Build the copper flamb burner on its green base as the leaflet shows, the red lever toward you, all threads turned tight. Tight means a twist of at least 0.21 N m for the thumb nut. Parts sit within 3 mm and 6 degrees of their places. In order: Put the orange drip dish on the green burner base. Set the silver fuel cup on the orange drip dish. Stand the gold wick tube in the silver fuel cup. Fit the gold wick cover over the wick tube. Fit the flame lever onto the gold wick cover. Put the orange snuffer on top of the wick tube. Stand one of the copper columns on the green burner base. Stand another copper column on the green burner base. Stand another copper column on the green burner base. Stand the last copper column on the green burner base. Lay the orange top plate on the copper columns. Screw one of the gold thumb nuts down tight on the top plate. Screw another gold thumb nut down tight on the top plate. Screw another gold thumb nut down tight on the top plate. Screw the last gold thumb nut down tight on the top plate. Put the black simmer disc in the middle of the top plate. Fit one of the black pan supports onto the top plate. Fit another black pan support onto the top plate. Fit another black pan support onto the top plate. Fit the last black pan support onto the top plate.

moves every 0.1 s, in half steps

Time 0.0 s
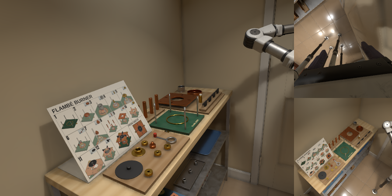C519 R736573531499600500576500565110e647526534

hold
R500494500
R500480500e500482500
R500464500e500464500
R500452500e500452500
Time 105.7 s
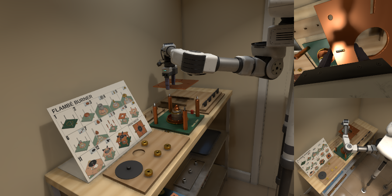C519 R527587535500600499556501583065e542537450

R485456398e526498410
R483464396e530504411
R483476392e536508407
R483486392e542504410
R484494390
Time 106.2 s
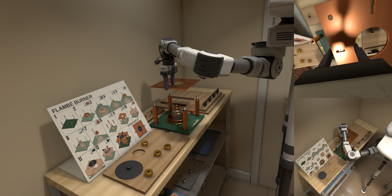C519 R522581508500600499556501583065e551537427

R484500390
R483508392
R483514398
R487522412
R490528428
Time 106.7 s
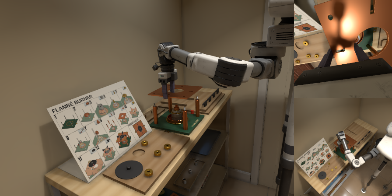C519 R519585482500600499556501583065e563541408

R493528455
R497522475
R501512492
hold
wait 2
R500496500
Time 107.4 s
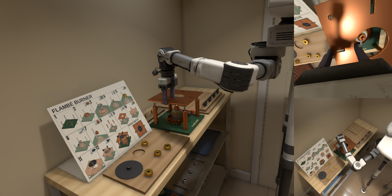C519 R518589477500600499556501583065e567545404

R500496500504500498500
R502502500506500497500
R504508502
R502518500
R502522500
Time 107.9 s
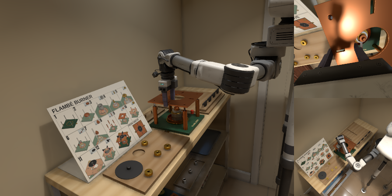C519 R518593477500600500556500583065e567547403

R502520500504500498500
R502512502
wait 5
R502494500
hold
hold
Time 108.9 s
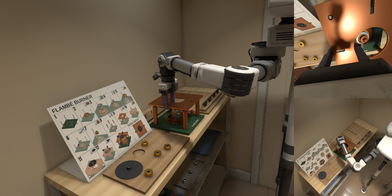C519 R518595477500600501556499583065e567549403

R502496500
hold
R502498500
R502504500
R502510500
R502512500
R500510500
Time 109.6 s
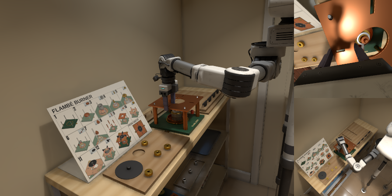C519 R518597477500600501556499583065e567550403

R502508500
hold
hold
hold
R502500502500500500513
hold
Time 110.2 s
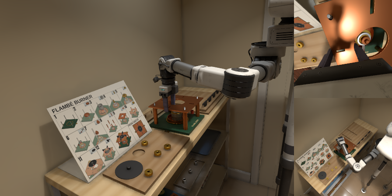C519 R518598477500600500556500583065e567550403

hold
hold
hold
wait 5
R498500498
hold
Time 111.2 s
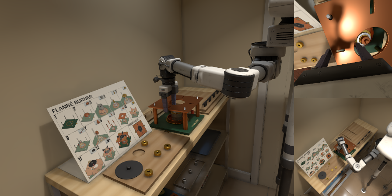C519 R518599477500600501556499583078e567550403

hold
hold
R500482500500498500464
R500462498500496500500
R496454483500478500500
R494460463500458500500
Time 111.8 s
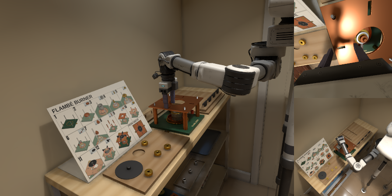C519 R518593476500600501551499586058e568547402

R490476443500432500500
R487490430500416500500
R484504424500408498500
R484512422500406498500
R486518422500406500500
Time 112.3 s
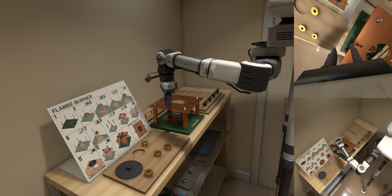C519 R515591459500600501482499598042e577544395

R486522422498406500500
R486528424500406500500
R484534424500404498500
R484540422500404498500
R486546424500406500500
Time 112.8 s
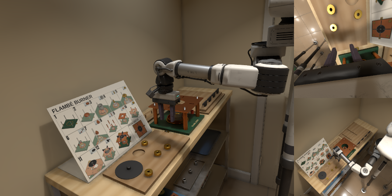C519 R511598440501600500415501552042e585546390

R488558428500412500500
R489566438500424500500
R493562457500448500500e511536493
R496546479500472500500
R499526492
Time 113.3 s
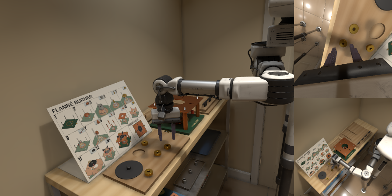C519 R509613426501600501400501499042e590553387

hold
hold
hold
R498512502498500500500
R498524502
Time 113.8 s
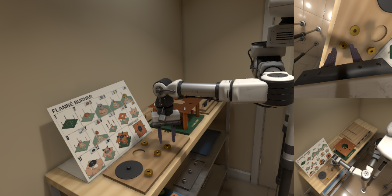C519 R509615426501600500400501498042e590554387

R498532502
R498530500
R500524500
R500518500
hold
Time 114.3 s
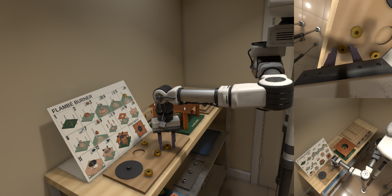C519 R509622426501600500400501498042e589557387

hold
hold
R500500500500500500460
R500500500500500500460
R500500500500500500460
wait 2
R500500500500500500471
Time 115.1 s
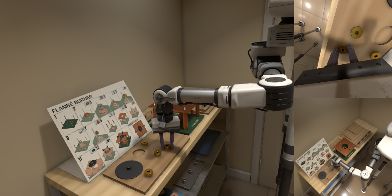C519 R509622426501600500400501498028e589557387

hold
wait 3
R500478504500494500500
R499456512500482500500
R495438532500454500500
R493436550500426500500
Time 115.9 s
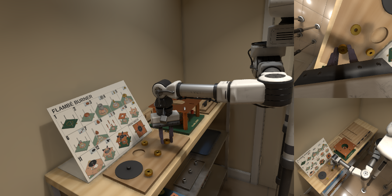C519 R508614429501600500401501483028e588553388

R491440561500408500500
R491448563500400500500
R491454565500398500500e465478522
R491458565500398500500
R491462565500400500500
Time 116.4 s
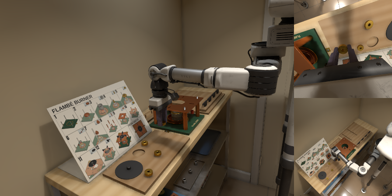C519 R506601445501600499448500415028e579546394

R491464563500400500500
R491466563502398500500
R491468563502398500500
R491470565500400500500
R489470565500400500500
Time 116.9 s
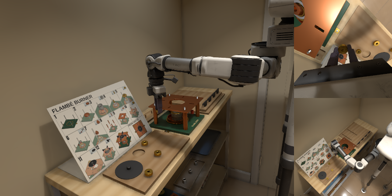C519 R504593461501600500533500406028e570538402

R491474565500398500500e466476539
R491476563500398500500
R491480563500398500500
R491482563500400500500
R491488561500402500500
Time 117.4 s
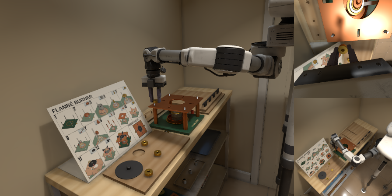C519 R501587478500600499594499466028e562531412

R492494557500410500500
R493504546500430500500
R495512530500454500500
R499512514502476500500
R500506504
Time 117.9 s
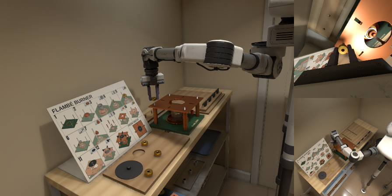C519 R499588488500600499598500519028e558528420

R500502500500498500500
R500500500
hold
hold
R502506498
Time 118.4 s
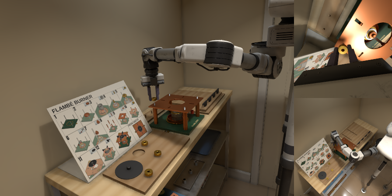C519 R500588488500600499598500520028e557528420

R502514498
R502522498
R500524500
R500520500
R502516500
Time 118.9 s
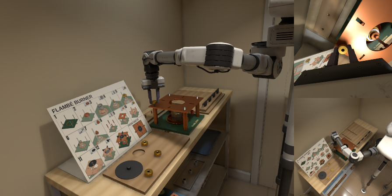C519 R500593487500600500598500520028e557530419

hold
R502504500
hold
hold
R502504500500548498500e498516496
R502504500500598498500
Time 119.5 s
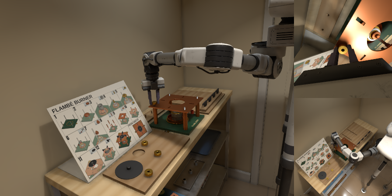C519 R500593487500600500600500510028e557531419

R502504500500624500500
R502504500500624500500
R502504500498626500500
R504504500498626500500
R504504500500626498500
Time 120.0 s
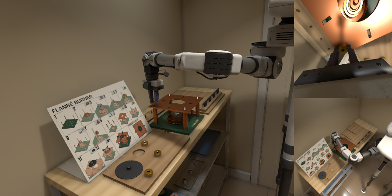C519 R499593488500600499555500417028e556536418

R504504500500626498500
R504504498498626498500
R504504498498626498500e496524500
R504504498498626498500
R504504498498626500500
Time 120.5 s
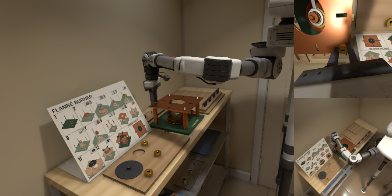C519 R499594488500600500462500408028e555541418

R504504498498626500500
R504504498498626498500
R504504498498626498500
R502504498498626500500
R502504498500626500500
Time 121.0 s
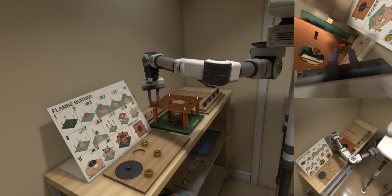C519 R500594488500600500400500502028e555543418

R502504498498626500500
R502504498498626500500
R502504498500626500500
R502504498500626498500
R502504498498626498500
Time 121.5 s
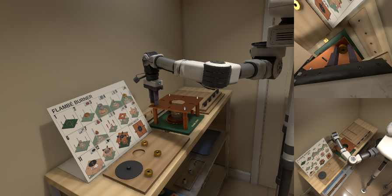C519 R500594488500600500456500590028e555545418

R502504498500626500500
R502504498500626500500
R502504498498626500500
R502504498498618500510
R502504498498578500508
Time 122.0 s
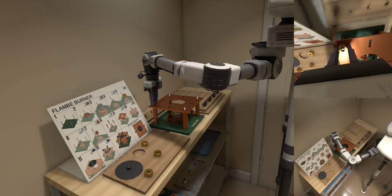C519 R500594488500600500558500582028e555547418

hold
hold
R500500500500494500500
R500500500500454500500e498506502
R500500500500410500500
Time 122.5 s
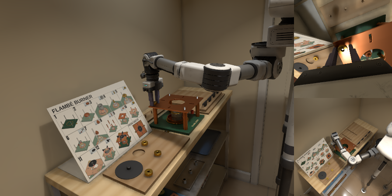C519 R500594487500600499560500580036e555548418

R500500500500384500500
R500500500500380500500
R498498500500380500500
R498498500500380500500
R500500500500380500500
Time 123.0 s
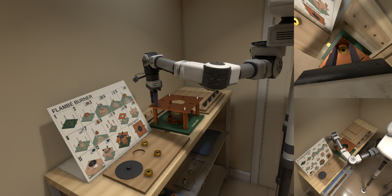C519 R500594487500600499462501592036e555546418

R502500500500378500500
R500500500500378500500
R500500500500380500500
R500500500500380500500
R500500500500380500500e502498498
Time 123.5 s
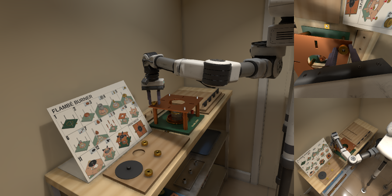C519 R500594487501600499401501512036e555543418

R500500500500380500500
R500500500500380500500
R500498500500380500500
R500500500500378500500
R500500500500378500500
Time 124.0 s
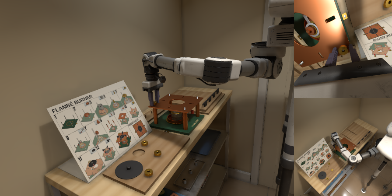C519 R500594487501600499441500419036e555541418

R500500500500380500500
R500500500500380502500
R500500500500380500500e502490500
R500500500500380500500
R500500502500380500500
